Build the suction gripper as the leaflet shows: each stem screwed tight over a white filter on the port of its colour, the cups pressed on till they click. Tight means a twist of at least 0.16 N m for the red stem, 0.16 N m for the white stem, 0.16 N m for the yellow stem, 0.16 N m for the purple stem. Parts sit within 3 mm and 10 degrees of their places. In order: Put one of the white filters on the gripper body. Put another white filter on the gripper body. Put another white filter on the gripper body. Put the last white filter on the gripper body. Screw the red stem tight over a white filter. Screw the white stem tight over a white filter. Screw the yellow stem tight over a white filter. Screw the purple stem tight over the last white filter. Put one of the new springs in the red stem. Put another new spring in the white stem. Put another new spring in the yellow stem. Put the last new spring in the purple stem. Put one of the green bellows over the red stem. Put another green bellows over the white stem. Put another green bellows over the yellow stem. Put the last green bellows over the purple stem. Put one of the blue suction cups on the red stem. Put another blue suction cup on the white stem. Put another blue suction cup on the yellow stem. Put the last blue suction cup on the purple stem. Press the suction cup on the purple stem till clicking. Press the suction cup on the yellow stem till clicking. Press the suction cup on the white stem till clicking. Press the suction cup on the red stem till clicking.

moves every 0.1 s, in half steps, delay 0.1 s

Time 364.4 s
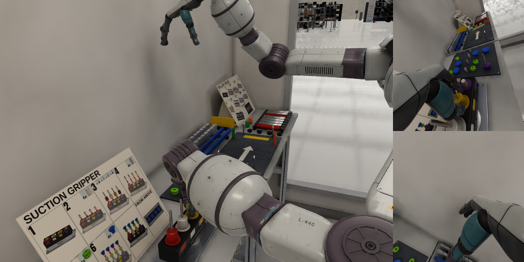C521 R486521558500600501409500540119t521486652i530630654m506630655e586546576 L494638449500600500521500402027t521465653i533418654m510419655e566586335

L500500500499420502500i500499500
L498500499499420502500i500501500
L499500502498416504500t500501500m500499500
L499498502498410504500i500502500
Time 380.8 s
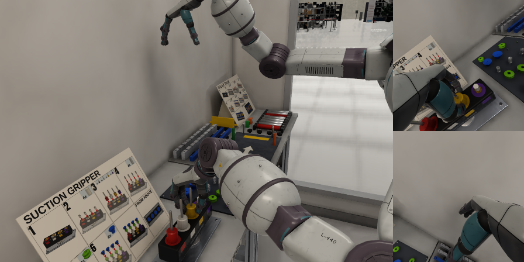C521 R486521558500600501409500541119t521486652i530630654m506630655e586546576 L494638449501600500589500455026t523465652i533415654m508422652e573600337

L500498504496396503500t499496500i500501500m501499501
L500498504496412503500t501484496i499508498m500507498
L498498504496438500500t502474493i499513497m499513496
L497498501496468500500t504473492i499512497m499512496
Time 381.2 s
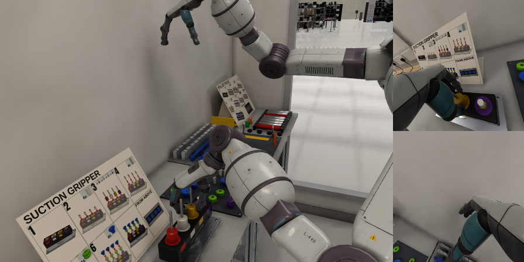C521 R486521558500600501409500541119t521486652i530630654m506630655e586546576 L494638449500600502597500523026t520465652i533416654m509420653e571616355

Lt505473492m499512496
L498498499496496503500t506473491i499510497
hold
Lt507473491m500512495
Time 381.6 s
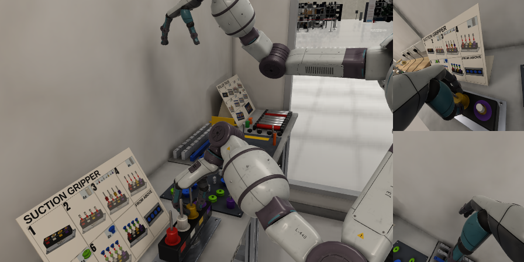C521 R486520557500600501409500541119t521486652i530630654m506630655e586546576 L495638450500600500593500536021t519463652i534420654m508422654e569619361

L496498500500510500500
L496500498500542500500e509466446
L496500498502572501500
L496500498503586499500
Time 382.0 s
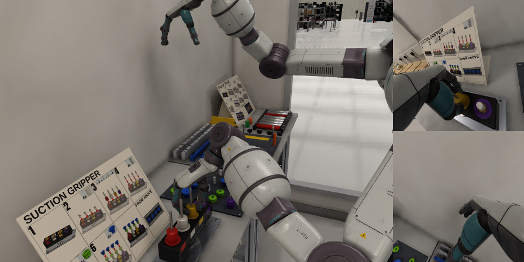C521 R486521558500600501409500540119t521486652i530630654m506630655e586546576 L495638449500600499597500524021t521463653i534419654m509423653e570616356

L497500501504590500500
L497500505504590500500t497474491i498514496m500507497
L499500506504590500500
L500498509504592500500t490476491i498515496m501503499e494428453
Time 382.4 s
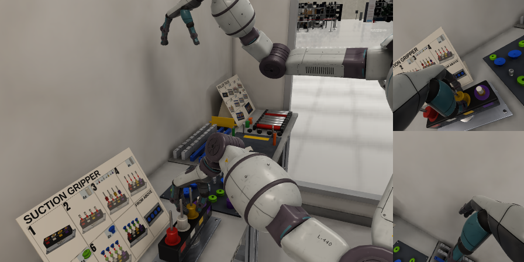C521 R486521557500600501409500540119t521486652i530630654m506630655e586546575 L494638448500600498593499462018t531461652i534417654m508428652e573602339

L502498510504582500500e481422466
L504496511504550500500t489477491i499518495m501499500e485448481
hold
Lt496475491i498521494m501499501
